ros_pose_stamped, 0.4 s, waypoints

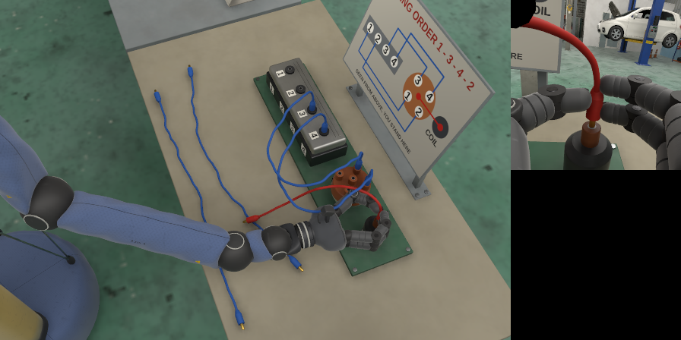R -26 -1191 155, 30 -95 2, -95 -30 7, 6, tips 0 -16 158, 15 12 162, -15 15 161. Base. Camera -581 -921 1251, 52 2 -85, 3 -100 -1
pose: {position: {x: -0.0258, y: -1.1908, z: 0.1553}, orientation: {x: 0.580, y: -0.395, z: 0.560, w: 0.441}}
gripper: {position: 0.0062}
thumb: {thumb_x: 0.0000, thumb_y: -0.0156, thumb_z: 0.1576}
index: {index_x: 0.0152, index_y: 0.0118, index_z: 0.1615}
middle: {middle_x: -0.0152, middle_y: 0.0145, middle_z: 0.1612}
base: {forward: 0.0000, left: 0.0000, turn_left: 0.000}

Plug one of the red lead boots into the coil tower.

pose: {position: {x: -0.0255, y: -1.1890, z: 0.1469}, orientation: {x: 0.579, y: -0.396, z: 0.559, w: 0.441}}
gripper: {position: 0.0000}
thumb: {thumb_x: 0.0000, thumb_y: 0.0013, thumb_z: 0.1477}
index: {index_x: 0.0152, index_y: -0.0042, index_z: 0.1514}
middle: {middle_x: -0.0152, middle_y: -0.0025, middle_z: 0.1513}
